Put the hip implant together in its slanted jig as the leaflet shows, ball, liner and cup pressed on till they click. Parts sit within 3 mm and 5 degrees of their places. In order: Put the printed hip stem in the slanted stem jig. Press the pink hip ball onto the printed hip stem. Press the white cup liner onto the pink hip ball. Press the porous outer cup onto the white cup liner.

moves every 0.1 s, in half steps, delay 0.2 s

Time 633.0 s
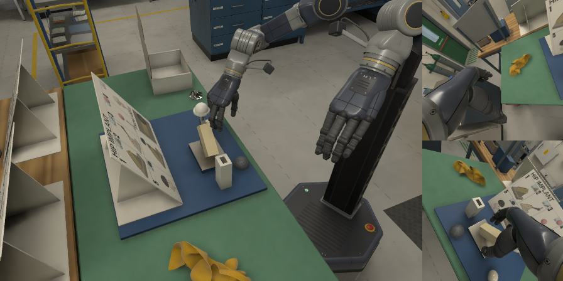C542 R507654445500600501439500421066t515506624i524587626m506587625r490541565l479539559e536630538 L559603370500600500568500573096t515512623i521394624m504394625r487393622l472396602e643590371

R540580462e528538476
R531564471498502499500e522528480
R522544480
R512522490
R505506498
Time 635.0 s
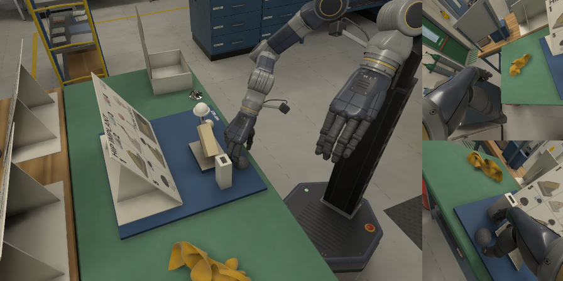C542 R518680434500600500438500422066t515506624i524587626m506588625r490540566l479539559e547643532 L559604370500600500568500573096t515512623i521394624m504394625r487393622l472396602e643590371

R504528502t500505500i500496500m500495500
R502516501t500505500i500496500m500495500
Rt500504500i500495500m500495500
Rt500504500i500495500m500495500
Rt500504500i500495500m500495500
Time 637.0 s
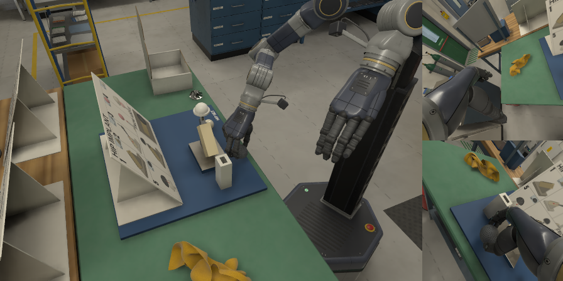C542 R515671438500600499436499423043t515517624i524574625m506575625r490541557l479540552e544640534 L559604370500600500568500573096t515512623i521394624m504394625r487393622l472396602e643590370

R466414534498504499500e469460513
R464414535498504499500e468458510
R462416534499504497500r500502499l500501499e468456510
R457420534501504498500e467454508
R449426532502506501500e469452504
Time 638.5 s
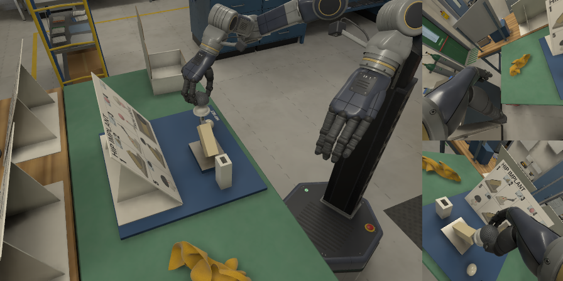C542 R486637456500600500425500434043t515517624i524574625m506575625r490543556l478542551e531621539 L559604370500600500568500573096t515512623i521394624m504394625r487393622l472396602e643590370

R504498500
hold
R504498500
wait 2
R504508500t503528493i498486497m500486496
R504518500t503530493i498485497m500485496
R502522501t503530492
R502522501
R504522500
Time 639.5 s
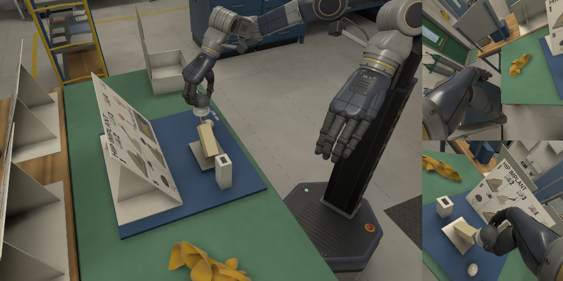C542 R487640456500600500425500434042t515517624i524574625m506575625r490543556l478542551e532623540 L559604370500600500568500573096t515512623i521394624m504394625r487393622l472396602e643590370

R504522500
R503522499
R502522501e505508503
R504526502e505508503
R504534500e509512500
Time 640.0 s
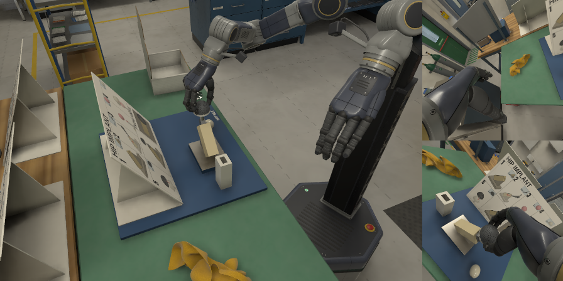C542 R487645456500600500425500434043t515517624i524574626m506575626r490543556l478542551e534626540 L559603371500600500568500573096t515512623i521394624m504394625r487393622l472396602e643590370

R502534501
R502532501
hold
hold
hold
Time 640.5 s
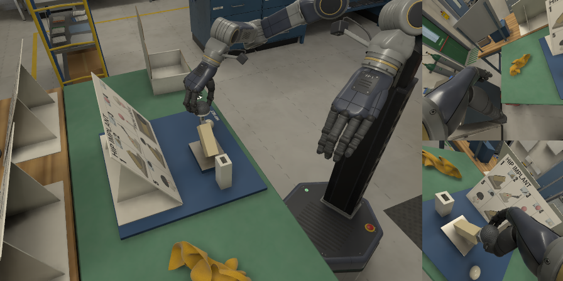C542 R487646456498600499425498434043t515516624i524573625m506574625r490543556l478542551e535626540 L559603371500600500568500573096t515512623i521394624m504394625r487393622l472396602e643590371

hold
R504512502
R504494502
R504488502501500498500
R504482502
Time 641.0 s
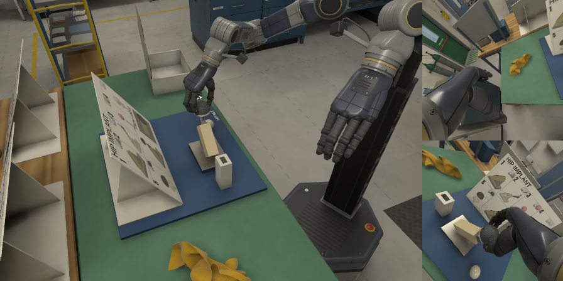C542 R487646456499600500425499434043t515516624i524573625m506574625r490543556l478542551e534626540 L559604370500600500568500573096t515512623i521394624m504394625r487393622l472396602e643590371

hold
hold
hold
hold
R504500497
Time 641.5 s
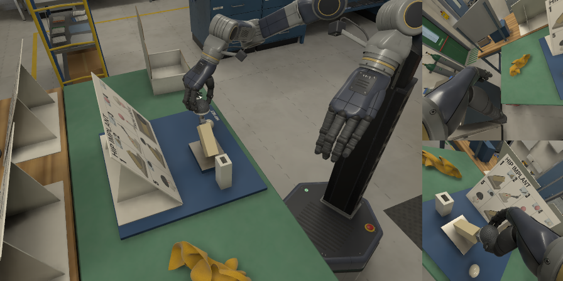C542 R487644456500600500425500434042t515517624i524573626m506574626r490543556l478542551e533625540 L559603371500600500568500573096t515512623i521394624m504394625r487393622l472396602e643590370

R505506498
R505510498
R504510500t501523495i499489497m499489496
Rt500508499i500496499m500496499
R504502502t500499500i500501500m500501500
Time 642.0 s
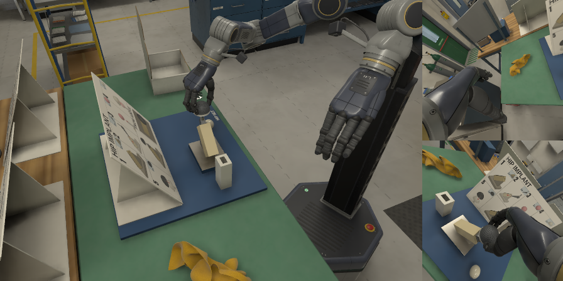C542 R487646456499600500425499434042t515517624i524573626m506574626r490543556l478542551e534626540 L559603370500600500568500573096t515512623i521394624m504394625r487393622l472396602e643590370

R502500501t500498500i500502500m501502500
Rt500497500i500503500m500503500
R504498502t500497500i500504500m500504500
R504494502t500490500i500511500m500510500r500498504l500498504
R504478502t500492500m500509500r500499504l500499503
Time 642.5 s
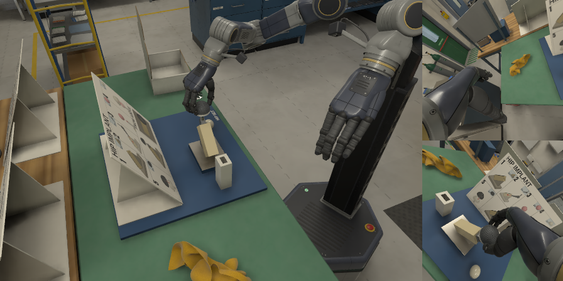C542 R487646456500600500425500434051t515512624i524577625m506578626r490543556l478542551e534626540 L559604370500600500568500573096t515512623i521394624m504394625r487393622l472396602e643590370

R504462502t500499500i499503500m500503500r500498507l501498505
R510444507t500495500i499507500m500507500l501500503e479468501
R520434517t500487500i500515500m500515500r500499505l500500503e482464509
R538438540t501482499i500519499m500519500r500500502l500500502e498476526
R554448557r500500502e514490539
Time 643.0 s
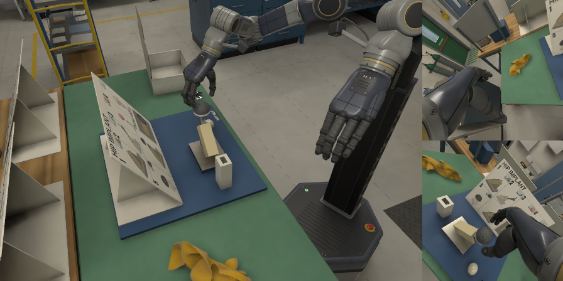C542 R488636457500600500425500434071t515504625i523589626m507590626r490540563l479540556e532622540 L559604370500600500568500573096t515512623i521394624m504394625r487393622l472396602e643590370

R557454563i500505499l500500501e519494541
R555460560l500500501
R544470545
R531478532
R517488515
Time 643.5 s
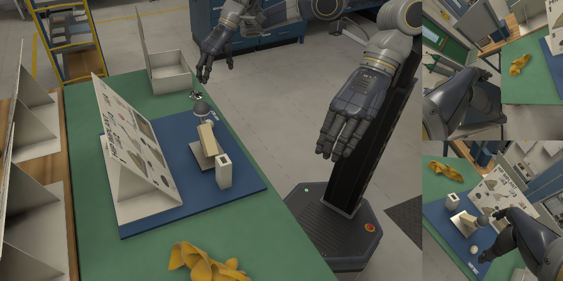C542 R501624472499600500425499434096t516488623i524606624m507606626r490540566l478540559e535619550 L559603371500600500568500573096t515512623i521394624m504394625r487393622l472396602e643590370

Rl501499501
hold
hold
hold
hold
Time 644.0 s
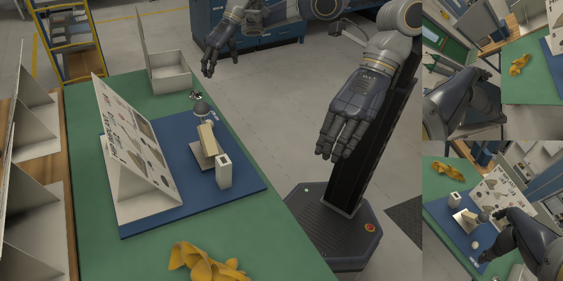C542 R504622474500600500425500434096t516488623i524606624m507606626r490540566l479539560e536618552 L559604370500600500568500573096t515512623i521394624m504394625r487393622l472396602e643590371

hold
hold
hold
hold
hold
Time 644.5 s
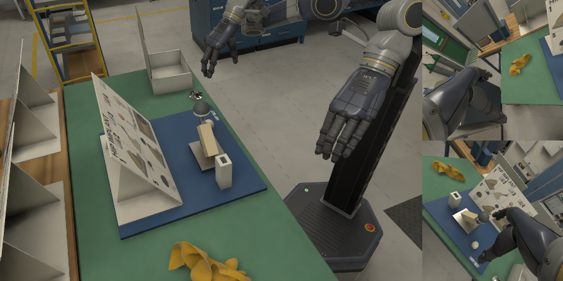C542 R504622474500600500425500434096t516488623i524606624m507606626r490540566l479539560e536618552 L559604370500600500568500573096t515512623i521394624m504394625r487393622l472396602e643590370

hold
hold
hold
hold
hold
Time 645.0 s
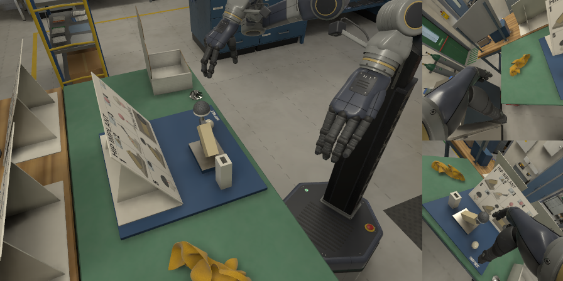C542 R504622474500600500425500434096t516488623i524606624m507606626r490540566l479539560e536618552 L559604370500600500568500573096t515512623i521394624m504394625r487393622l472396602e643590370

done
